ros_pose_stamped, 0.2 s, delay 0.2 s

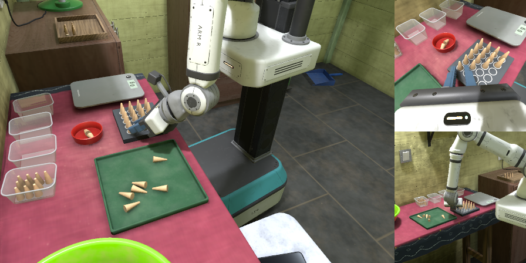R 498 142 40, 45 -65 -62, -82 -58 2, 19. Base. Camera 715 721 506, -46 -64 -62, -83 56 4
pose: {position: {x: 0.4979, y: 0.1419, z: 0.0400}, orientation: {x: 0.799, y: -0.411, z: 0.385, w: 0.208}}
gripper: {position: 0.0195}
base: {forward: 0.0000, left: 0.0000, turn_left: 0.000}

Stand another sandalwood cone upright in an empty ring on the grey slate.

pose: {position: {x: 0.4956, y: 0.1552, z: 0.0486}, orientation: {x: 0.740, y: -0.579, z: 0.302, w: 0.158}}
base: {forward: -0.0001, left: 0.0000, turn_left: 0.000}
